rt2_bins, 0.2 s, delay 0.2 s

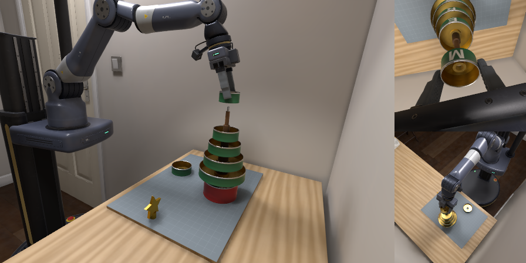R 733 -90 1121, 31 -4 -95, 13 99 0, 59. Camera 780 -694 1177, -21 94 -28, 97 24 6

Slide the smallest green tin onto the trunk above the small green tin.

0 129 128 115 128 128 128 142
